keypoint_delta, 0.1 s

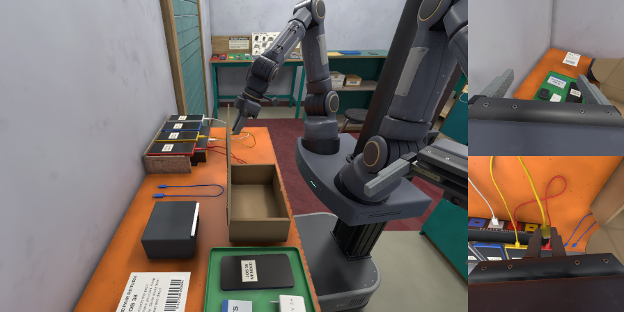R 4 352 704, -42 90 -12, 28 0 -96, 15. L 223 210 181, -86 33 -38, -38 6 92, 110. Base. Camera 487, -1 55 83, 100 1 0

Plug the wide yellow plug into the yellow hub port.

R472530504503499509486499536 L500500500
